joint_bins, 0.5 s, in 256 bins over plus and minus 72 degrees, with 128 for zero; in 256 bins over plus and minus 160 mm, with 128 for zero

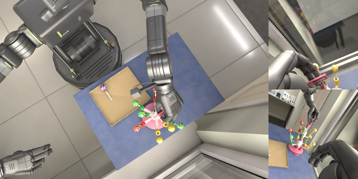R joints 141 73 -101 72 148 -85 -45, 501 -393 1060, 7 45 -89, 51 75 42, 34, tips 15 22 125, 23 71 126, 6 71 126, -10 40 66, -21 39 59. L joints 142 10 -111 54 111 -63 44, 692 16 1069, 3 -22 -97, -100 6 -5, 16, tips 14 -31 124, 24 -63 126, 6 -62 125, -10 -40 64, -22 -39 56. Torso joints 128. Camera 667 -87 1899, -13 10 -99, 67 74 -1

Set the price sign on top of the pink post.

128 128 128 128 128 128 128 92 128 128 128 128 128 128 128 128 128 128 128 128 128 128 128 129 128 129 126 129 125 125 44 128 128 128 128 128 128 128 128 128 128 128 129 129 128 130 128
